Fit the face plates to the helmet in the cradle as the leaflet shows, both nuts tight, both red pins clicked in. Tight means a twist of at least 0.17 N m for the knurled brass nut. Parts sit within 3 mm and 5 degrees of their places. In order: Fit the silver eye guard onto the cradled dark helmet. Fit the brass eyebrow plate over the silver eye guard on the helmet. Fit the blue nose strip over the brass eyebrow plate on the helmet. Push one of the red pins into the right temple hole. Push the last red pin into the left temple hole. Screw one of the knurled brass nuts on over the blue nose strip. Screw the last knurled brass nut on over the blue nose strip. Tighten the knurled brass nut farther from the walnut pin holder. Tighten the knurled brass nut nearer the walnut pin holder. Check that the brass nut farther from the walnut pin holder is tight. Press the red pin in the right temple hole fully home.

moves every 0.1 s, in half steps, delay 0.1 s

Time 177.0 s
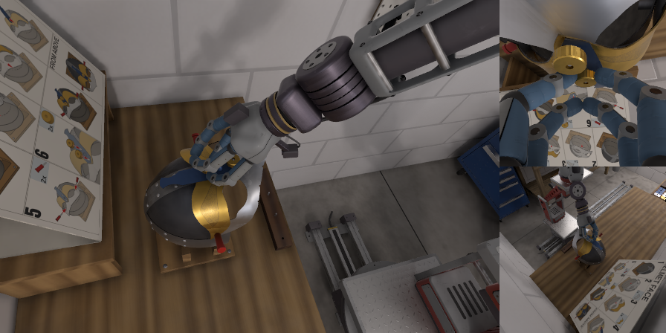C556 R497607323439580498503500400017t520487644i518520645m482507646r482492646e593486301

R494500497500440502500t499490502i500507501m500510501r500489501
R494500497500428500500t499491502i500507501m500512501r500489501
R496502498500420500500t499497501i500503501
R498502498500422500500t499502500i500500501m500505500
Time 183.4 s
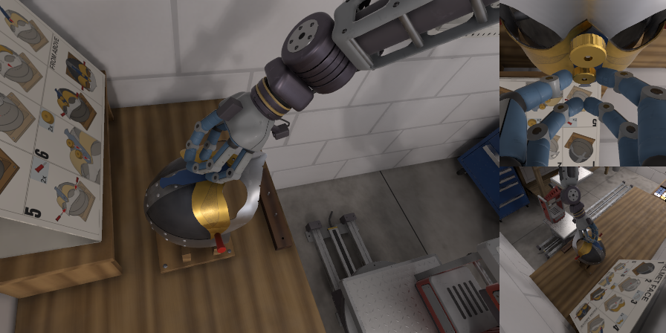C556 R495607322443579480533499405023t517482646i518521645m482508646r482493647e592489306

Rt501493501i500508501m500511500r500489500
Rt501496501m500512500r500487500
Ri500502501
Rt500502500i500499500
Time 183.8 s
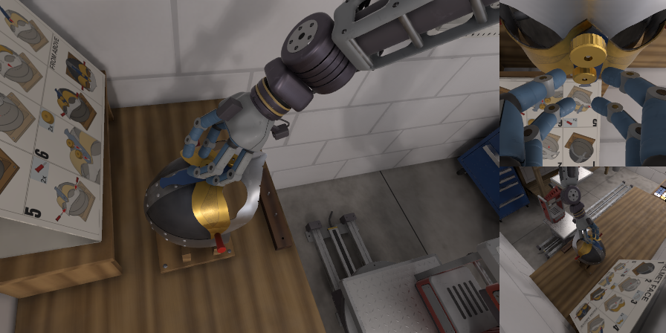C556 R495607322443579480532499405037t518475647i518528646m482520646r482480647e592490305

Ri500497500
Rt500502500i500497500r500499500
R500498500i500497500
R500486500i500497500
R500472500i500497500
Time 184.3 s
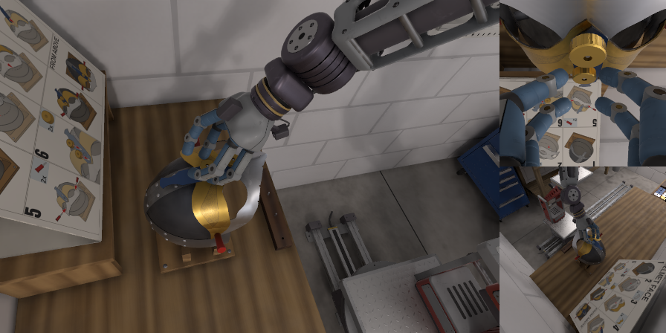C556 R495606322443579480532499405030t518478647i518524646m482522646r482478647e592489305

R502466500502494500500
R506470501500486500500
R510480501500470500500
R514490504500458500500
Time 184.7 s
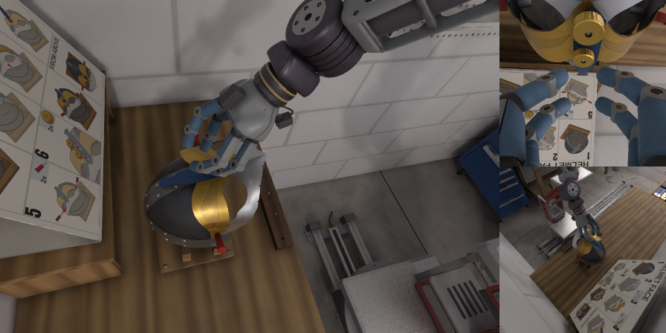C556 R497600322445579474542500409028t518478647i518522646m482522646r482478647e595487306

R518498504500448500500
R520500504500446500500
R522500505498444500500
R522500505498444500500
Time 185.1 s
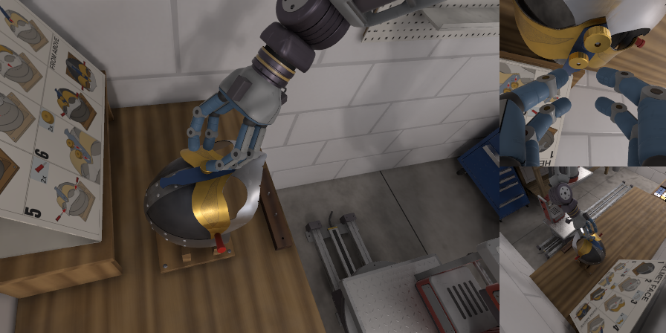C556 R501600322458579455573499431028t518478647i518522646m482522646r482478647e592492312

R522502505500444500500
R520502504500446500500
R520500504500448500500
R518500504500450500500
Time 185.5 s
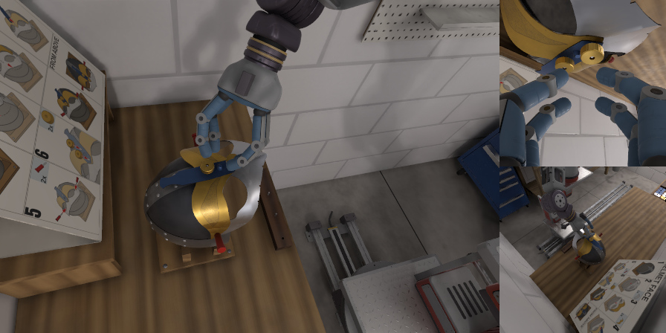C556 R506600323478579443593499464028t518478647i518522646m482522646r482478647e588499317

R514504502500462500500
R508510501498474500500
R504514498
R502520500500496500500
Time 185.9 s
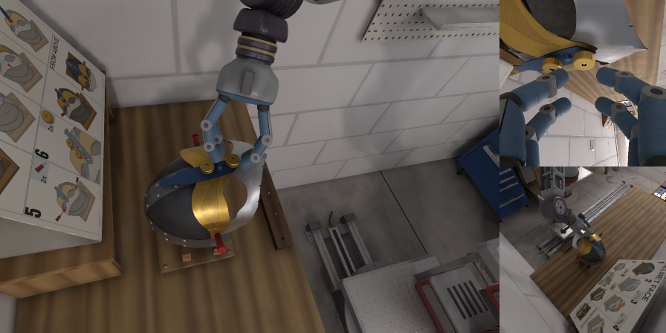C556 R508602323491579439599499484028t518478647i518522646m482522646r482478647e585504318

R500520500
R500518500
hold
R500504500
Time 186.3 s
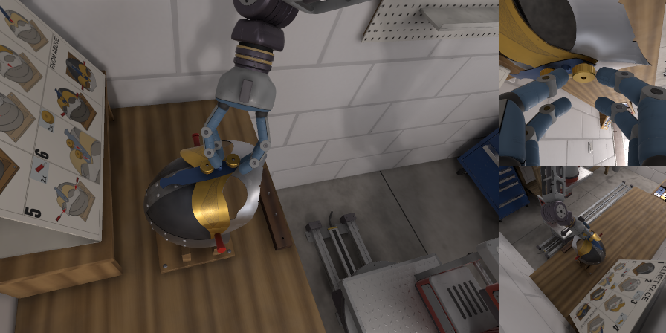C556 R509605323491579439599499484028t518478647i518522646m482522646r482478647e584506319

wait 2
Rt500502500i500499500m500499500r500502500
R498500500500500498500t500505500i500496500m500495500r500505500
Rt500505500r500505500
Rt500505500i500499500m500495500r500505500
